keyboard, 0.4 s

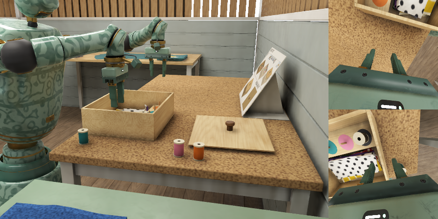R -159 266 979, 2 100 -1, -25 0 -97, 48. L -29 240 1373, 0 100 0, -97 0 24, 46. Base. Camera 1202, 0 29 96, 100 0 0

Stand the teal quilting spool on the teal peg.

R> a57 f2 s23 z5
